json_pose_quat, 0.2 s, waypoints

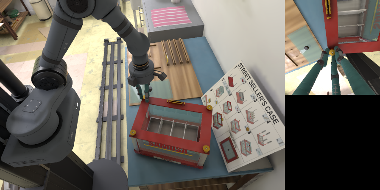R 430 194 199, -1 0 -100, 30 -96 0, 23. Base. Camera 441 -345 875, -3 63 -77, 99 -8 -10
{"arm": {"position": [0.430, 0.194, 0.199], "rotation": [0.001, 0.989, 0.150, -0.003], "gripper": 0.023}, "base": [0.000, 0.000, 0.000]}

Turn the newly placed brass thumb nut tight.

{"arm": {"position": [0.430, 0.196, 0.200], "rotation": [0.001, 0.989, 0.147, -0.003], "gripper": 0.036}}
